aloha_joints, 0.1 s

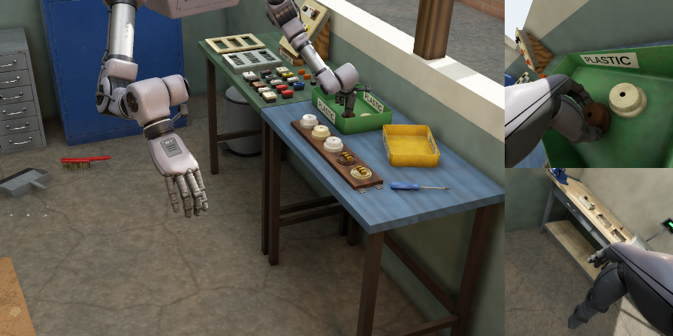R joints 25 25 93 25 -81 1, 592 -424 1087, 0 0 -100, 100 0 0, 96, tips 15 -12 123, 26 105 124, 5 106 125, -16 106 122, -40 102 103. L joints -32 34 81 7 -76 138, 93 605 787, 0 0 -100, 65 -76 0, 46, tips 15 -16 125, 23 -77 125, 5 -77 125, -12 -43 56, -28 -40 51. Torso joints 607. Base. Camera 1579 -1010 1820, -68 53 -50, 62 79 0
[-0.557, 0.596, 1.412, 0.125, -1.322, 2.413, 0.47, 0.015, -0.016, 0.125, 0.023, -0.077, 0.125, 0.005, -0.077, 0.125, -0.012, -0.043, 0.056, -0.028, -0.040, 0.051, 0.441, 0.442, 1.617, 0.437, -1.408, 0.020, 1.00, 0.015, -0.012, 0.123, 0.026, 0.105, 0.124, 0.005, 0.106, 0.125, -0.016, 0.106, 0.122, -0.040, 0.102, 0.103, 0.607, 0.000, 0.000, 0.000]

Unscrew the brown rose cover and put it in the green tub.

[-0.554, 0.597, 1.410, 0.130, -1.326, 2.417, 0.48, 0.015, -0.016, 0.124, 0.023, -0.078, 0.125, 0.005, -0.077, 0.125, -0.012, -0.043, 0.056, -0.028, -0.041, 0.051, 0.442, 0.442, 1.617, 0.437, -1.408, 0.020, 1.00, 0.015, -0.012, 0.123, 0.026, 0.105, 0.124, 0.005, 0.106, 0.125, -0.016, 0.106, 0.122, -0.040, 0.102, 0.103, 0.607, 0.000, 0.000, 0.000]
